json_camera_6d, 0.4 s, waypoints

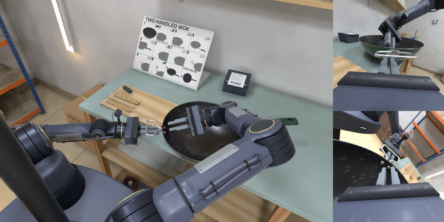R 22 59 914, -94 23 26, -22 -97 7, 13. L -41 79 933, 100 2 2, 1 68 -74, 7. Base. Camera 746, 0 -74 -67
{"right": {"position": [0.022, 0.059, 0.914], "rotation": [-0.271, -0.007, -0.962, -0.223, -0.972, 0.070], "gripper": 0.013}, "left": {"position": [-0.041, 0.079, 0.933], "rotation": [0.026, -0.737, -0.675, 0.006, 0.676, -0.737], "gripper": 0.007}, "base": [0.000, 0.000, 0.000]}

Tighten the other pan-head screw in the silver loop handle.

{"right": {"position": [0.022, 0.059, 0.914], "rotation": [-0.271, -0.008, -0.962, -0.223, -0.972, 0.071], "gripper": 0.013}, "left": {"position": [-0.034, 0.077, 0.932], "rotation": [0.026, -0.737, -0.675, 0.006, 0.676, -0.737], "gripper": 0.005}, "base": [0.000, 0.000, 0.000]}
